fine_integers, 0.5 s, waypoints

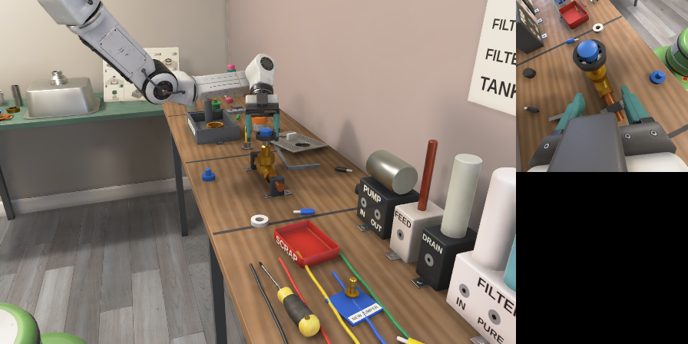R 800 68 107, -24 -67 -70, -94 35 0, 68. Camera 408 -967 497, 31 86 -41, 94 -35 -1
79974,6837,10680,13895,-19958,5846,6800

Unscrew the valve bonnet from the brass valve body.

79203,3212,8976,13901,-19969,5821,6800
